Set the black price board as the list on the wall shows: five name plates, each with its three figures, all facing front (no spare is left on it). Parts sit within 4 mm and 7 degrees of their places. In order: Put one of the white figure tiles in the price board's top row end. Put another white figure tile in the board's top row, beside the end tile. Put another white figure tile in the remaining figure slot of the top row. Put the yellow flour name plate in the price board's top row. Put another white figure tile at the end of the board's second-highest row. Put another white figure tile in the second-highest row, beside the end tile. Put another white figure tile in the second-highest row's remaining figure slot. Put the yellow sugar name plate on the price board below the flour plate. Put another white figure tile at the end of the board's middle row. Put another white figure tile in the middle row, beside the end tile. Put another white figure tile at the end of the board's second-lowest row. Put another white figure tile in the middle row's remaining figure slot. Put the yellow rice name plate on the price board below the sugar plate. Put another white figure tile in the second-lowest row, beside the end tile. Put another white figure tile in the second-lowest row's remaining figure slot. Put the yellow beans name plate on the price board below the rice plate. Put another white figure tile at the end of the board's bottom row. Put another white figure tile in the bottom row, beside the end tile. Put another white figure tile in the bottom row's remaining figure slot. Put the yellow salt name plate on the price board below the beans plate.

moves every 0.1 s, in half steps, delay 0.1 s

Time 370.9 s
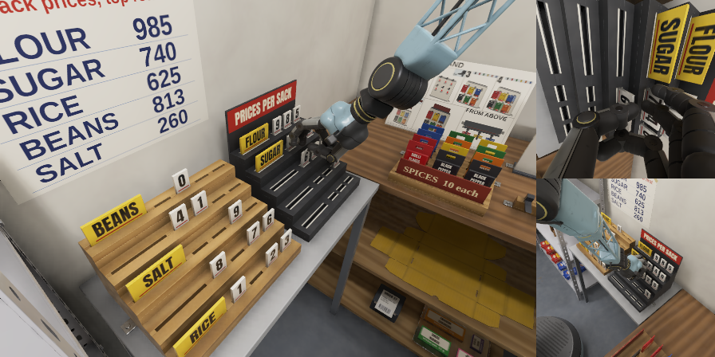C538 R530603414453580538437440549004t500509663i530551678m500537679r470475619e616449363

R469502413e470486492
R456512403
R449514405
R451516407
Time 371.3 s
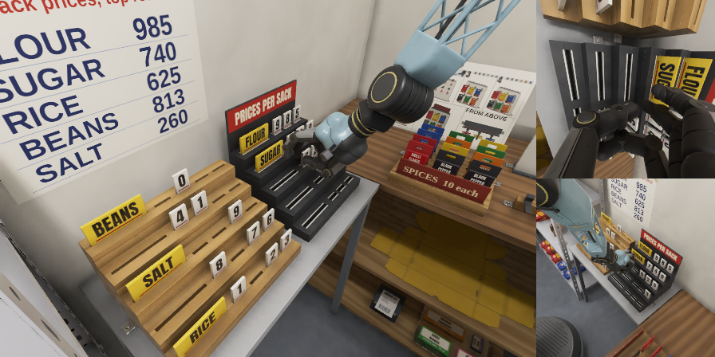C538 R522605395453579538437439549004t500509663i530551678m500537679r470475619e606447362

R452516408
R451516407499500502500e441514505
R451516407e441520508
R451516407500500503500e435524506
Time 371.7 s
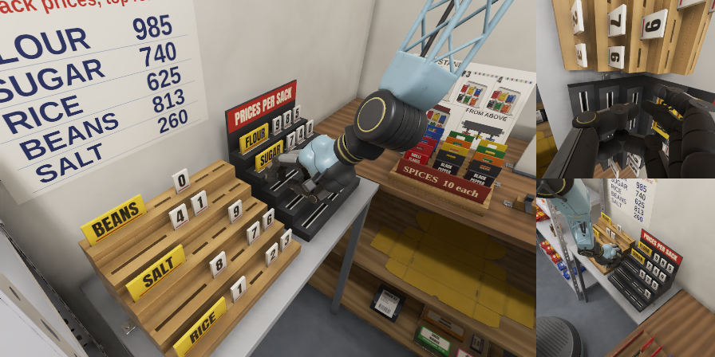C538 R511608373452579538438439549004t500509663i530551678m500537679r470475619e593449362

R450516408e428526502
R451516407502498501500e426528501
R451514407502498501500e423530499
R451516407500500503500e420534496
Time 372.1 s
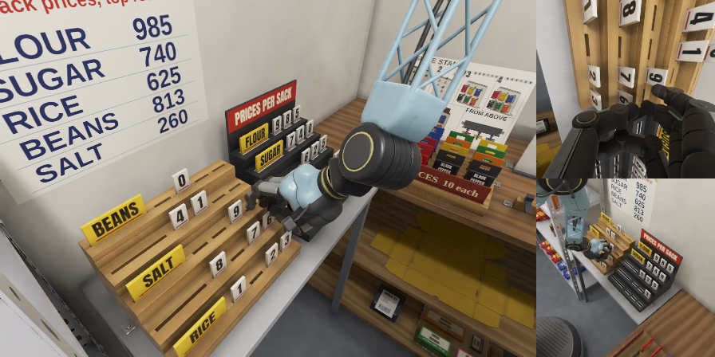C538 R501611356451578539438438548004t500509663i530551678m500537679r470475619e577455363

R451516407500500503500e415538493
R450516408e413540489
R450516408e412540483
R451516407502500501500e412542480
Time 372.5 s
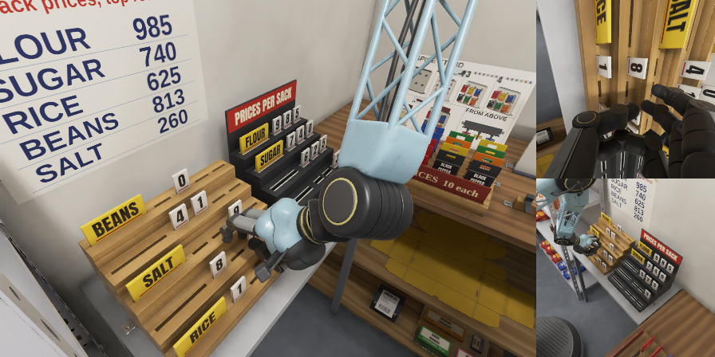C538 R489615334450577539439437548004t500509663i530551678m500537679r470475619e559463360

R451514407
R451516407
R451516409e414540461
R459516423e430540469
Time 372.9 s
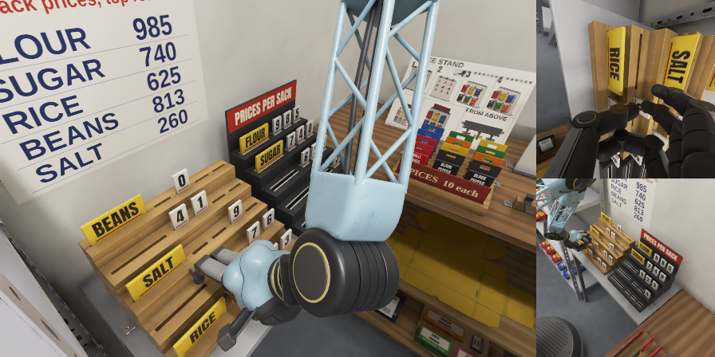C538 R480618316450577540440436548004t500509663i530551678m500537679r470475619e540472353

R468518437
R479520461
R490522480
R498514496
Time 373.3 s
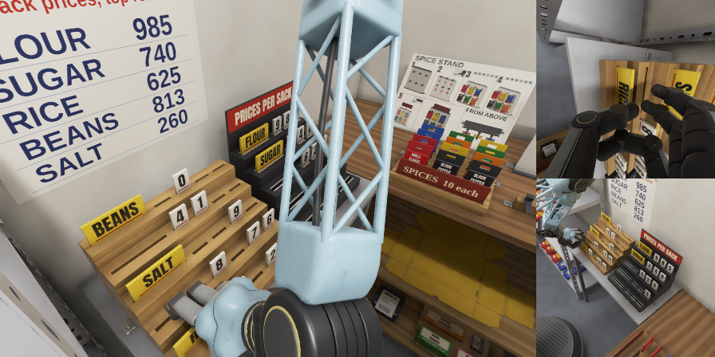C538 R475623307450577540440436548004t500509663i530551678m500537679r470475619e530479348

R500506500
hold
hold
R500508500
R500518500
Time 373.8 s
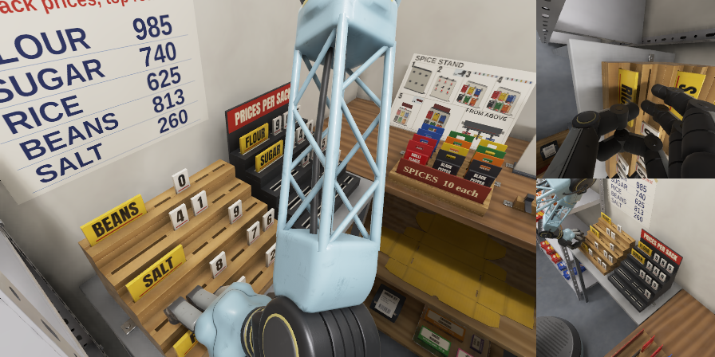C538 R475623307450577539440436548004t500509663i530551678m500537679r470475619e530480348

R500524500
R500522500
R499518502
R495512504e503516510
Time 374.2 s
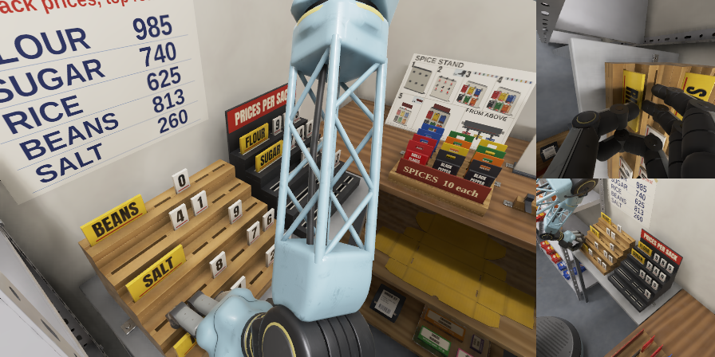C538 R475628307450577539440436548004t500509663i530551678m500537679r470475619e528484349

R496506502e504510508
Re502502504
hold
hold
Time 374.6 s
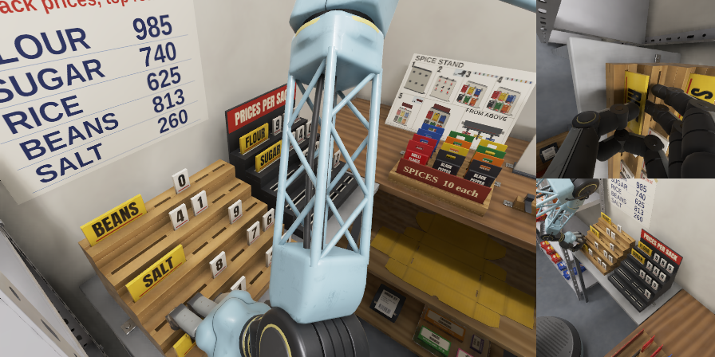C538 R474629307450577539440436548004t500509663i530551678m500537679r470475619e528486350

Rm500495500
Rm500497501
Rm500497501
Rm500496500
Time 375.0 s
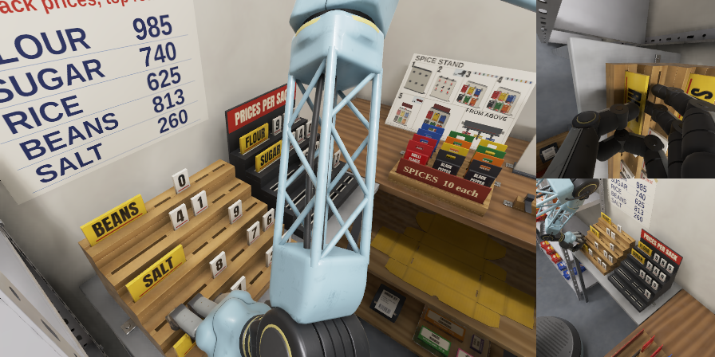C538 R474629307450577539440436548001t500509663i530551678m500534679r470475619e528486350

Rm500495500
Rm500495500
Rm500495500
Rt500499501m500495499
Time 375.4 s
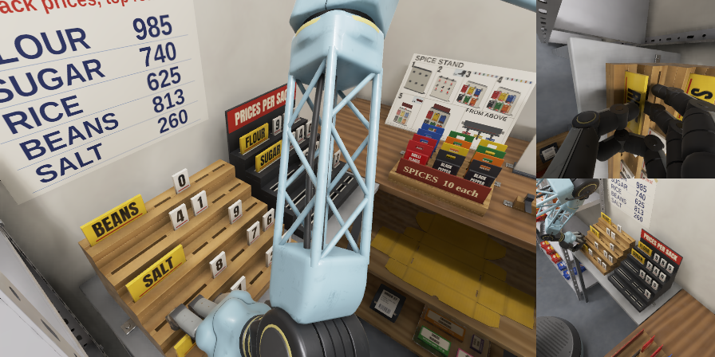C538 R474629307450577539440436548000t500509663i530551678m500530680r470475619e528486350

Rt500499502
hold
hold
R500484500
R500466500
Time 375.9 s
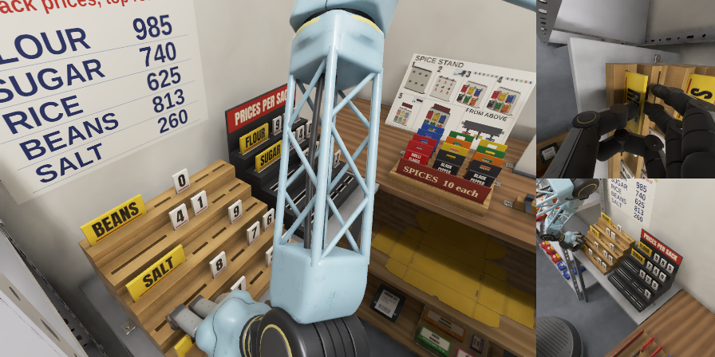C538 R474629307450577539440436548000t500508664i530551678m500530679r470475619e529485349

R505446496
R512432494
R521420506e545418497
R530416523e566410506
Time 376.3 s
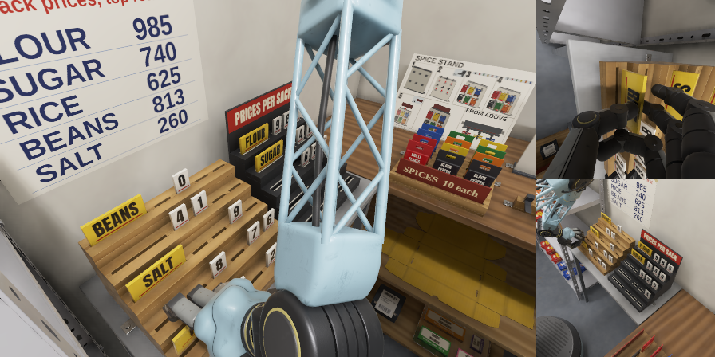C538 R476617307449577539440436548000t500508664i530551678m500529679r470475619e534470348

R539436555
R539462581
R540482596e591458532
R542490600e591466532
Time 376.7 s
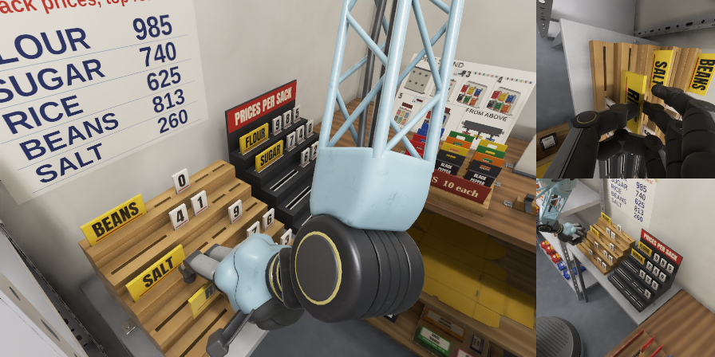C538 R484605320450577539440436548000t500508664i530551678m500529679r470475619e552456352

R543492599501500498500e586470526
R540492599502500497500e581470519
R540492599e577472514
R540492599501502498500e573474511
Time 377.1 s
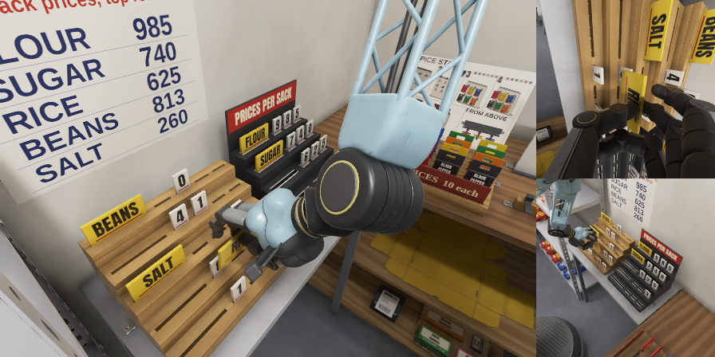C538 R492603341451577540439437547000t500508664i530551678m500529679r470475619e569450356

R540492599502502497500e570478508
R538492598e566480506
R540492599502500497500e563480503
R541492597e560484504
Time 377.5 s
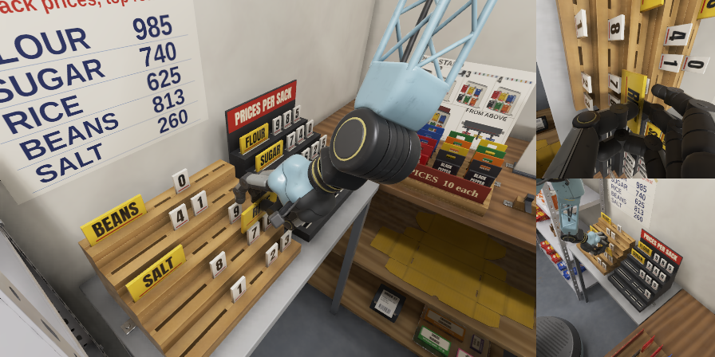C538 R501602362452578541438437547000t500508664i530551678m500529679r470475619e584446358

R540492599501500498500e559488502
R540492599501502498500e556492503
R540494599e554498506
R538496595e551502509
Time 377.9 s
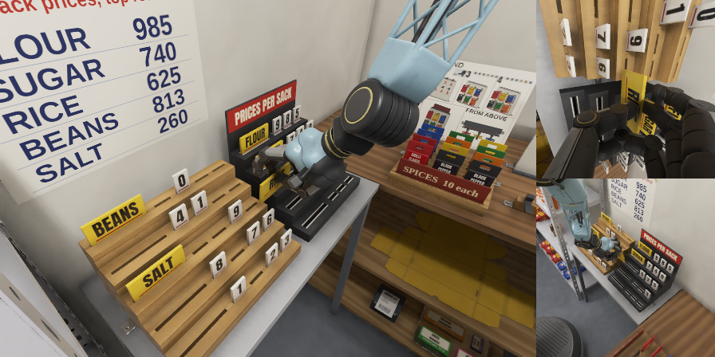C538 R510600383454578542437438546000t500508664i530551678m500529679r470475619e596444359

R533506581e542514515
R525518562e531524519
R513526533e517528521
R504526511e505526519
